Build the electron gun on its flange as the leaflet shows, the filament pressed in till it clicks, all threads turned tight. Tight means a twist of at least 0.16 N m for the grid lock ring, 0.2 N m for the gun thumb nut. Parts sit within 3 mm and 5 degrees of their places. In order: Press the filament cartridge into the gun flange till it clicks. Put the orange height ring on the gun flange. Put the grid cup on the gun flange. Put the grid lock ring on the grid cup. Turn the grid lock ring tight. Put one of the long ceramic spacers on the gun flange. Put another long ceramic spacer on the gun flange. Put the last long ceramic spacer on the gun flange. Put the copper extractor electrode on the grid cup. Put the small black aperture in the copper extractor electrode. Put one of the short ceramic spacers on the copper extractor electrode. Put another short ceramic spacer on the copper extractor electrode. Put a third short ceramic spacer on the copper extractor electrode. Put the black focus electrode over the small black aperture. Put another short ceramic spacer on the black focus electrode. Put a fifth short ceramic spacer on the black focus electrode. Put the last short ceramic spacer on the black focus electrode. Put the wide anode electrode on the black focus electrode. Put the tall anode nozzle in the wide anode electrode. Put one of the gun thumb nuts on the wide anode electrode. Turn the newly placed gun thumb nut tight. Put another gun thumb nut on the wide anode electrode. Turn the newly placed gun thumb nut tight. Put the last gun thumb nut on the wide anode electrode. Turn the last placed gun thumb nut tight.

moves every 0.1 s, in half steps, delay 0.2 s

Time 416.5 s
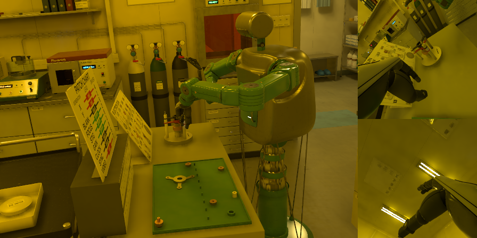C518 R502584726410463478536407509096t515488623i521606624m504606625e545605804 L500631630499600501546501411014t515474624i516433626m506457574e565584563

L542528401498512499500e564510467
L542528401498512499500e563506471
L542526401498514499500e563504475
L541526400501514498500e556502481
L541526400501514498500
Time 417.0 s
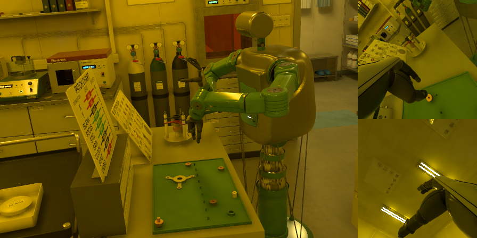C518 R502584726410463478536407509096t515488623i521606624m504606625e545605804 L511639603499600500534500406014t515474624i516433626m506457574e583586554

L542528401498514499500
L542528401498514499500
L542528401498512499500
L542526401498512499500
L542526401498514499500
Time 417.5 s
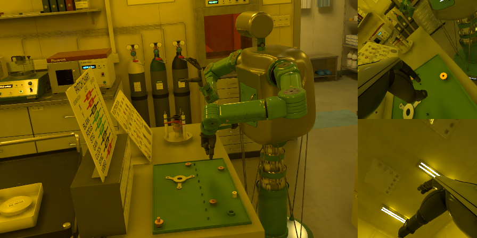C518 R502584726410463478536407509096t515488623i521606624m504606625e545605804 L523646576500600501523501403014t515474624i516433626m506457574e594587551

L542526401498514499500
L541528403497514500500
L537526407497512500500e489502501
L534522418498512499500
L524516440498508499500
